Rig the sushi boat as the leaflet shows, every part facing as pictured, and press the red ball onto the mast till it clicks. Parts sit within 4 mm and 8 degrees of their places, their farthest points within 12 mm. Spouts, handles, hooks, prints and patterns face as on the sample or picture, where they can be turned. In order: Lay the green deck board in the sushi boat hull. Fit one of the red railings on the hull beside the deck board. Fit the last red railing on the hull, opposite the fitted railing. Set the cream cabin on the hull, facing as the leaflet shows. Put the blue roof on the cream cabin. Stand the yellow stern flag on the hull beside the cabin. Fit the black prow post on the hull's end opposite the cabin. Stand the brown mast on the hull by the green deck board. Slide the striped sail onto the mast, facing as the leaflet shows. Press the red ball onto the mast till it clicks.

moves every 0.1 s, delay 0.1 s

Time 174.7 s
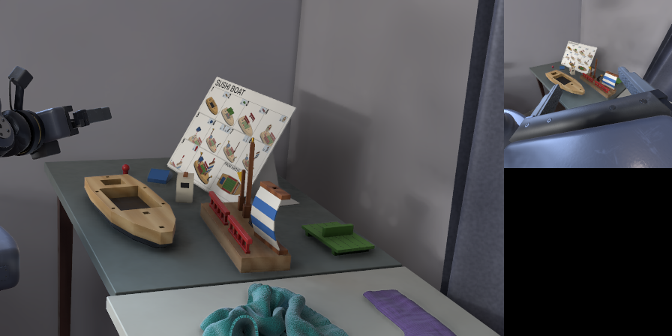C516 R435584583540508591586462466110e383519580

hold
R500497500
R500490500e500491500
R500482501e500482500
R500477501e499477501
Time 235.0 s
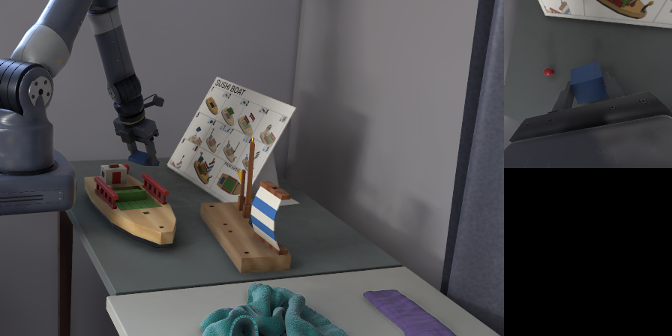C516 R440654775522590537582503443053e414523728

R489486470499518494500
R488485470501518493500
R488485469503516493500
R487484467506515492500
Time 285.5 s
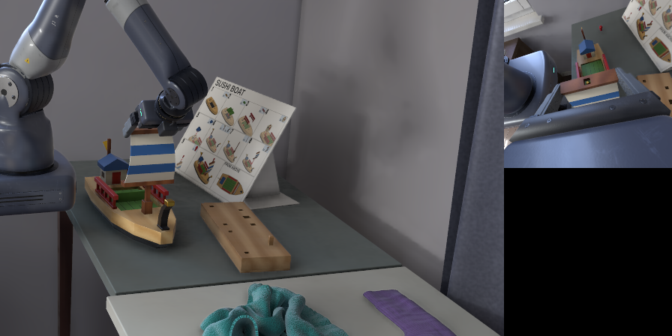C516 R452615690462559571588500547099e428511662

R499519500
R500516500
R500510500
hold
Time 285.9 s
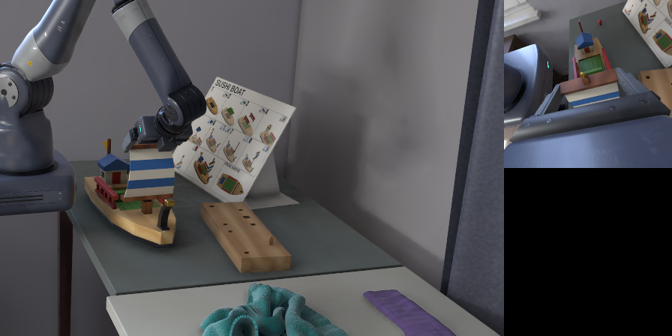C516 R453623690463559571588500547099e434515660

hold
R500500500500500500500
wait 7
R500500500500500500511
R499500500
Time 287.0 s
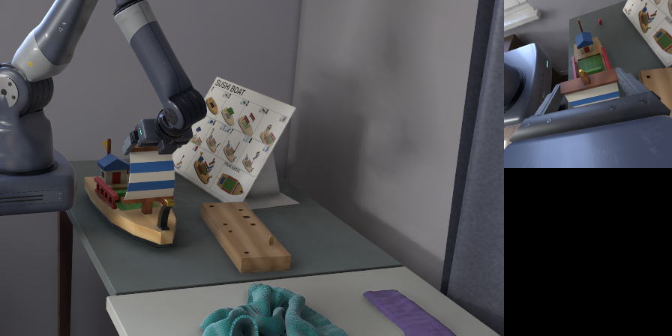C516 R453624690462559571588500547099e435516660

R499500500499500499500
hold
hold
hold
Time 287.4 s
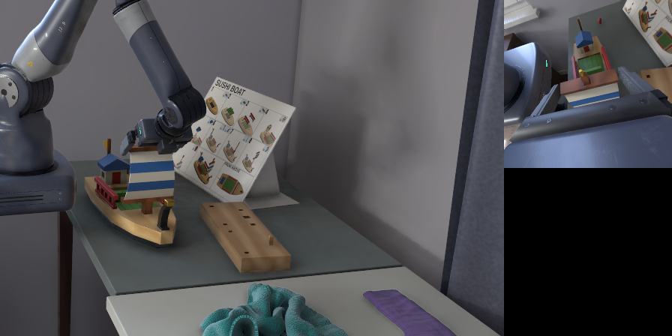C516 R453624690463560571588499547110e434516660

R503489494
R506479488
R505476490501499500500
R503478496
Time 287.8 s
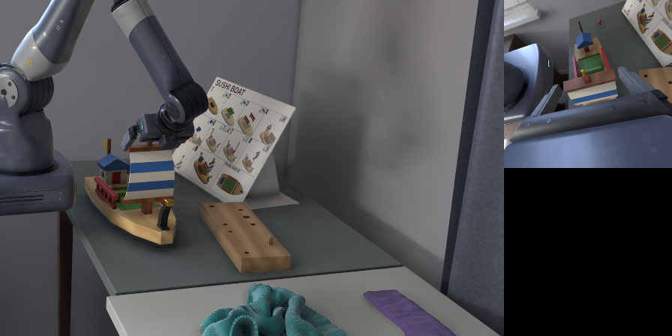C516 R454620688463560571588499547110e432514659

R500481509
R496485522
R492491536500499500500
R489497546500498500460
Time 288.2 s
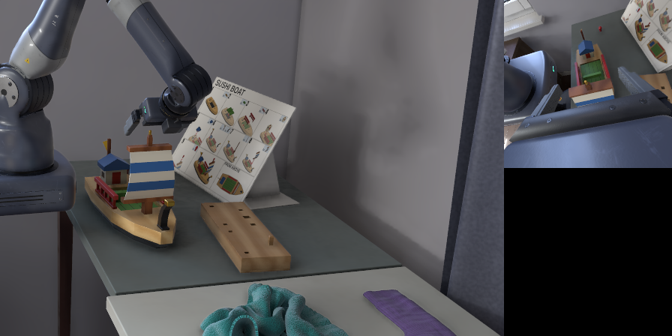C516 R454612691462560571588499548110e426510663

R487502552500497500460
R486506553500497500460
R487508552500498500460
R487511553500498500460
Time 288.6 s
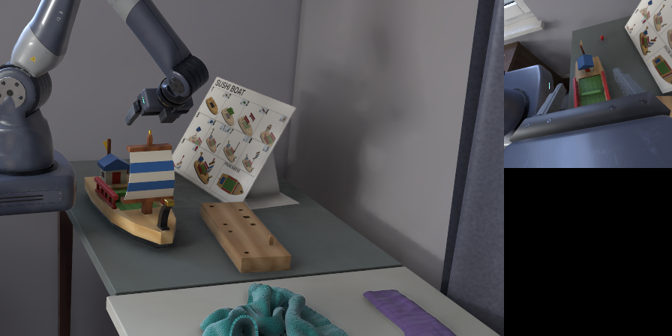C516 R449612713459560569586499551088e424508673

R487513552500498500465
R487515551501498500500
R486516551501498500500
R487518550500498499500
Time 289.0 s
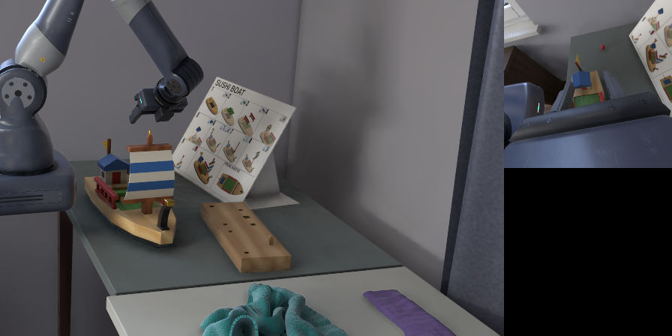C516 R444617736457560567584500554052e427511685

R487520550500498499500
R487522550500498500500
R487523549500498500500
R488524548501498500500
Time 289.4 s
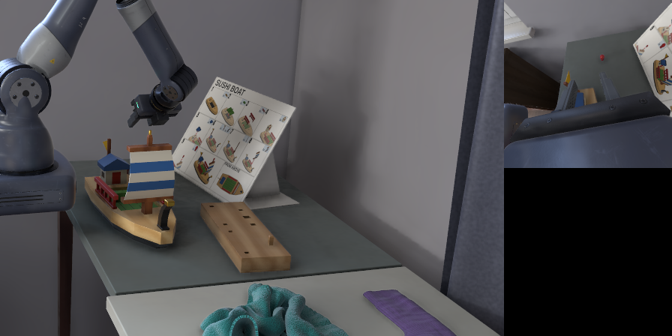C516 R438626758454560566582500558044e430516700

R488527547501498499500
R488530546500498499500
R488532543500498500500
R488535541500498500500
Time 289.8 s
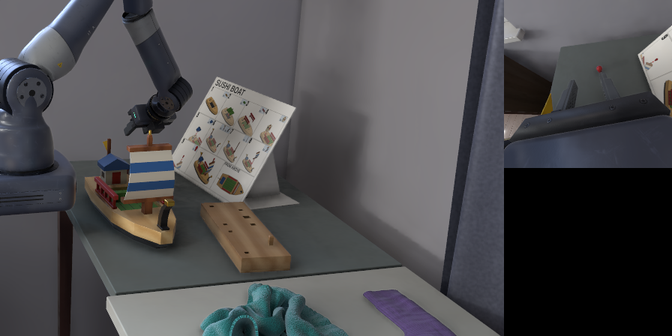C516 R433637779452560564580499561044e433526716

R490537534501498500500
R491539528501498500500
R493536519
R496527510500500499500
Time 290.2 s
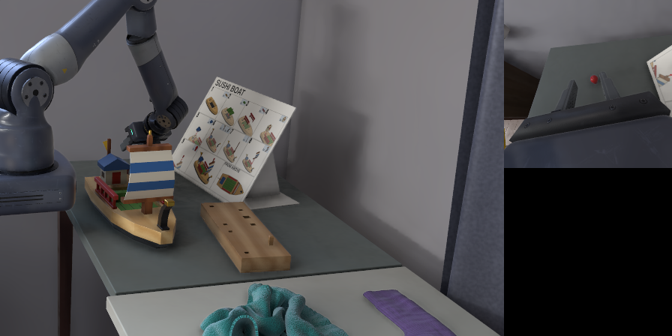C516 R428653795449559562577500564044e435541732

R498515503
hold
hold
hold
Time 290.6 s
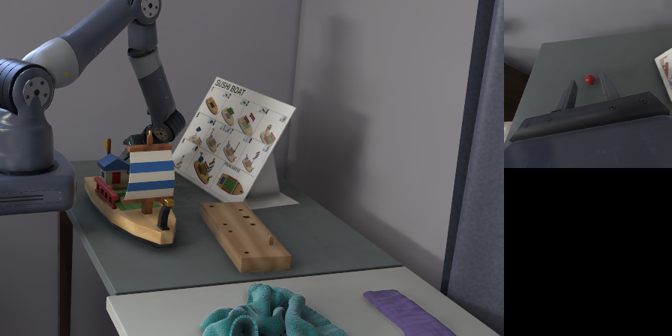C516 R427661798450560562577499564044e436548736

hold
hold
R501499498
R501499497
R500499498
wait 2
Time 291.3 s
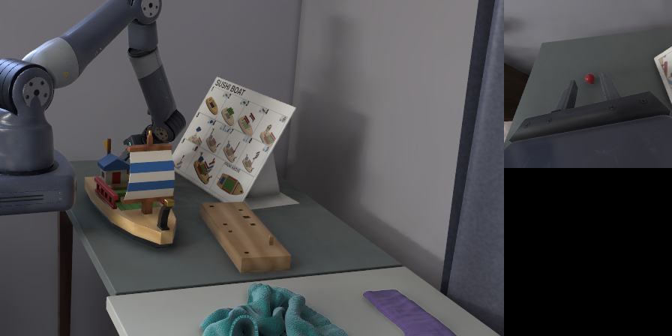C516 R427661797450560562577499564044e436548736

R497505502
R494512505
R493515506
R493515506
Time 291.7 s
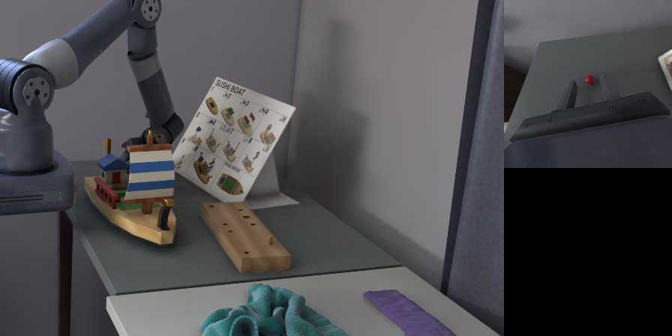C516 R426664799449560562577499564044e436550737

R494513505
R495510505500500500460
R496506503500500500460
R498503501501500500460
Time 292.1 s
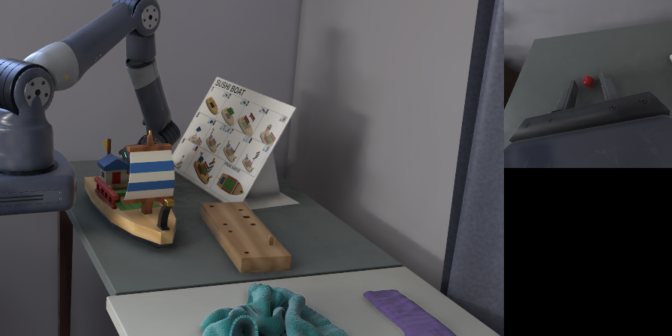C516 R423670802449560562577499564039e435555741

R500500499501500500465
hold
hold
hold
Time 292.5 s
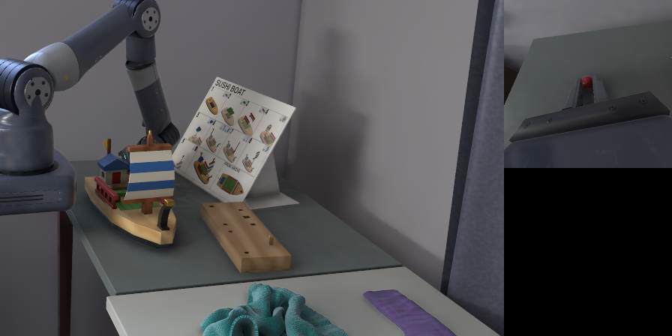C516 R423670802449559562577499564019e435556741

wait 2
R500491498
R500483495
R503477487500502500500
R506474478500505500500
R509471468500509500500
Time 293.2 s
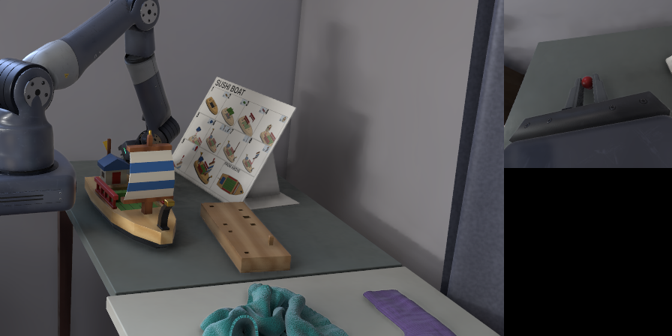C516 R424664800450560563578499563019e435551739

R511471462500512500500
R512470458500514500500
R513470458500515500500
R513471457500516500500
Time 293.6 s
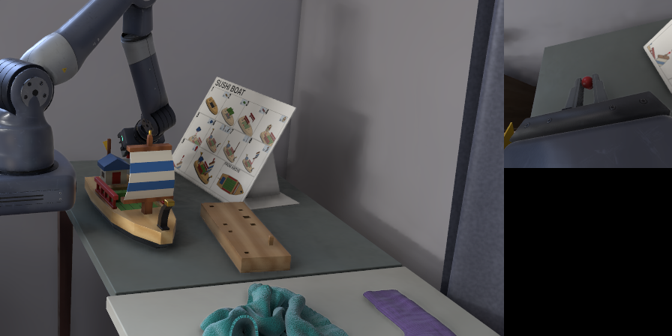C516 R429650782464560572589499546019e435532722

R513473457500516500500
R514473457500516500500
R514473457500515500500
R514473456500515500500
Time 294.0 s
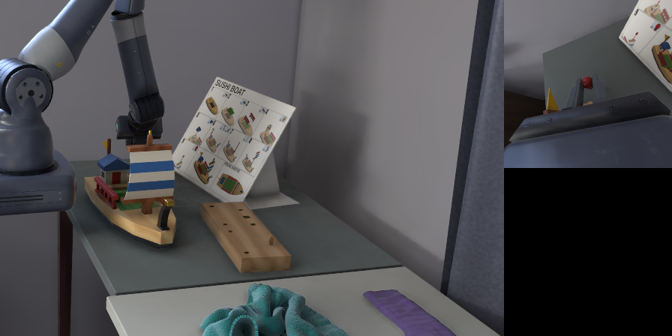C516 R435640766480559578597499526019e433522710

R514474456500516500500
R514475456500516500500
R514475456500516500500
R515475456499516500500
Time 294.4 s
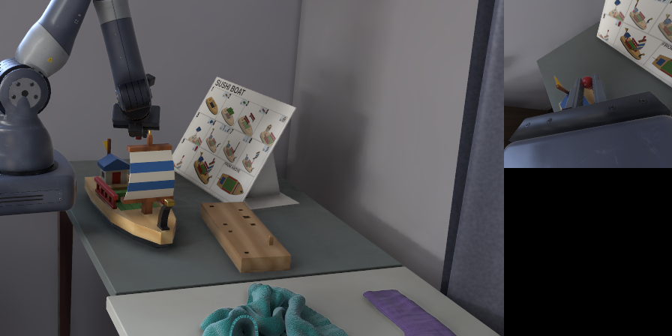C516 R441628746499559581600499502019e425511692

R515476455499515500500
R516476454500515500500
R516476454500516500500
R516477455500516500500
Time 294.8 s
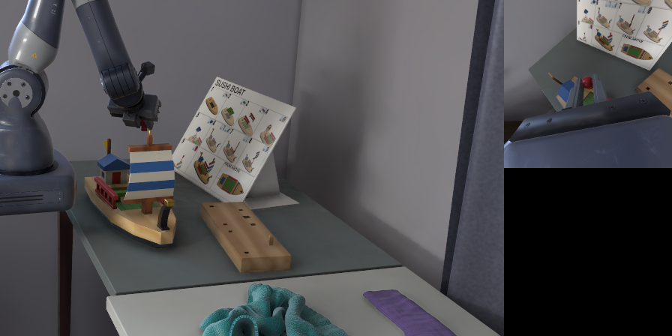C516 R447618726518559579598499479019e410503677

R516477453500516500500
R516479453500515500500
R516481455500514500500
R513486462499510500500
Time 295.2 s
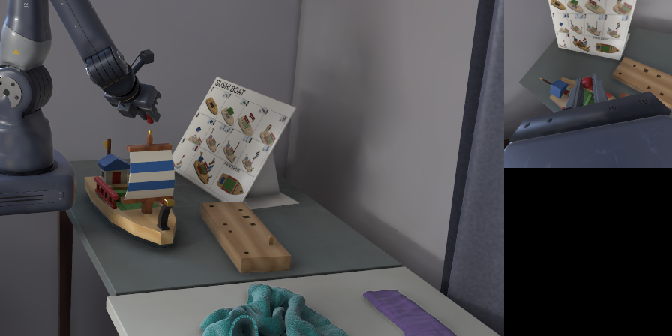C516 R453608706536559572590499457019e392500672

R511492469499506500500
R508500478
R504507489
R502507495
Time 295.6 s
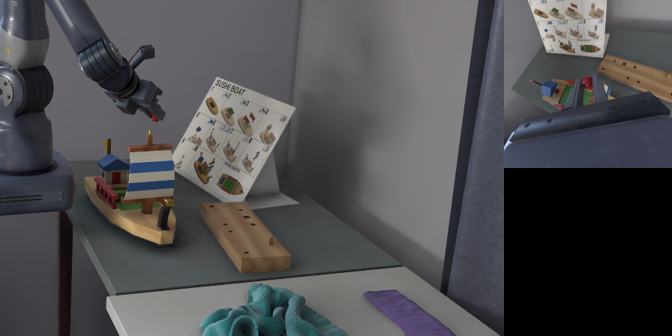C516 R457605692543560568585498448019e389500672

hold
R500500500
hold
hold
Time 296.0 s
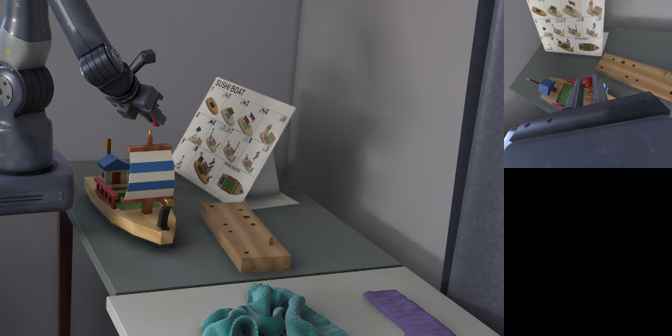C516 R457606691543560568585498448019e392500670

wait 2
R501501501
hold
R500500500
hold
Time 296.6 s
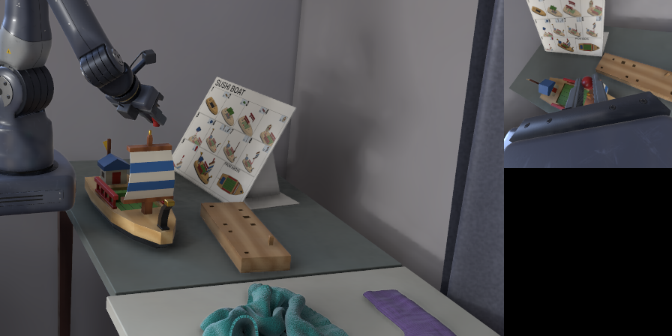C516 R457607692543560568585498448019e392500670

hold
R499500499
R497501498
R496502498
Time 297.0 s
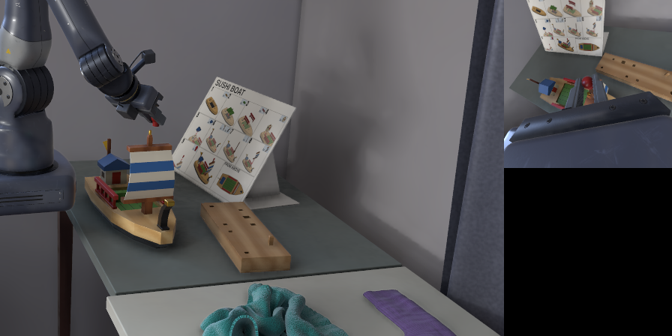C516 R457607691543560568585498448019e392500670

R496502498
R496502497
R495501497
R496502498
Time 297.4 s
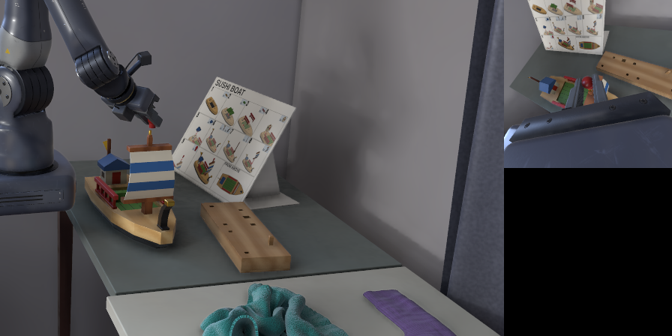C516 R455608690543560568585498448019e392500670

R498504499
R499505499
R500505499
R500505500500501500500
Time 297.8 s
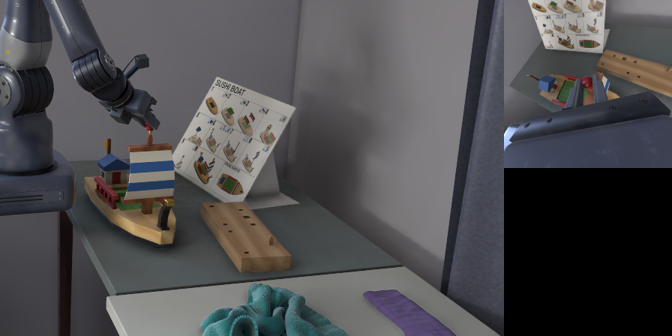C516 R454609690543560568585498448019e393500669

R500505500
R500505500
R501505500
R501506501
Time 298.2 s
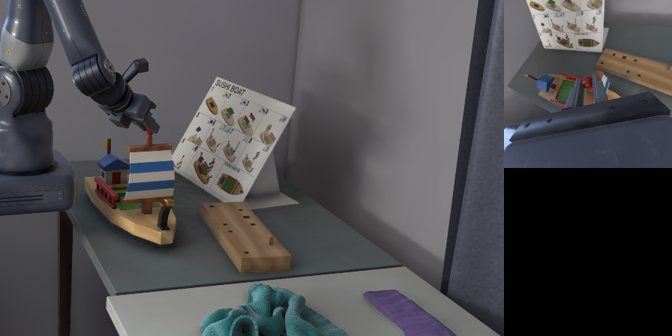C516 R454611690544559568585498447019e396500667

R501507501
R501509501
R501510501
R500500500499500501500
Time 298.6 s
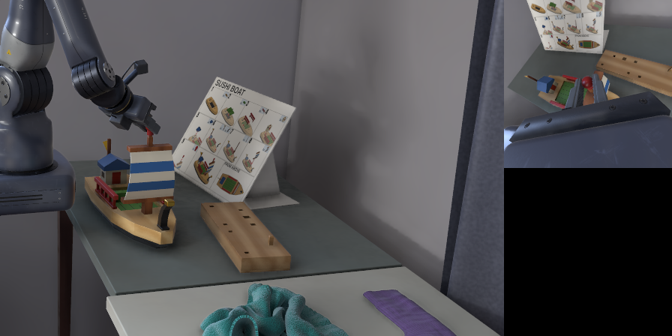C516 R454612690544558569585498447019e399501666

hold
hold
hold
hold
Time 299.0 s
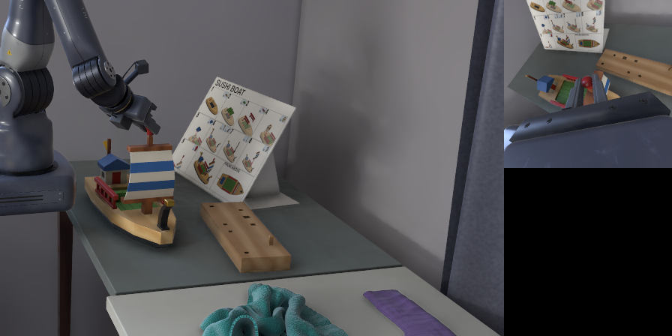C516 R454612690544559568585499447019e398501667

hold
R500500499
R499500499499500500516
hold
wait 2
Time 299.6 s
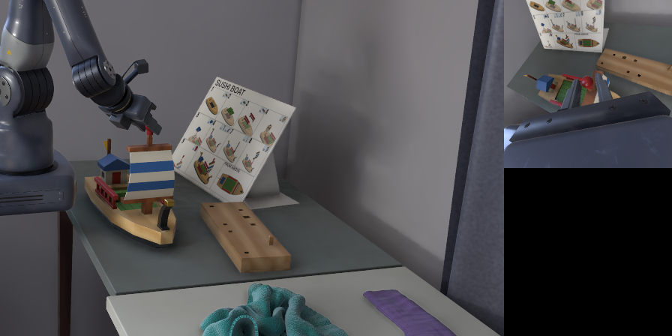C516 R454612690544559568585498447034e397501667

R499498497
R495492490
R489485483
R485479476
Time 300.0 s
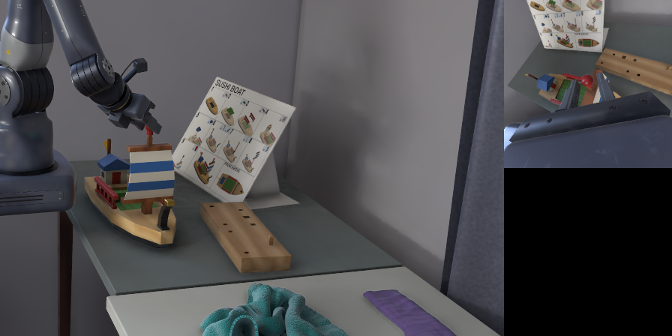C516 R453610688544559568585498447035e395500668

R482475471
R482475470500499501500
R484476473
R486480477
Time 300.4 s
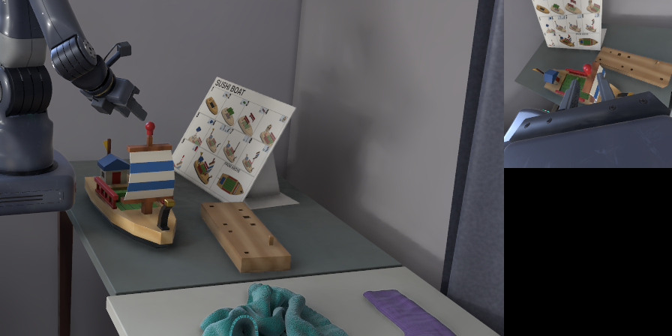C516 R445600676543560567585498447035e384499675

R490486484
R496493492
R499498498500500500500
hold
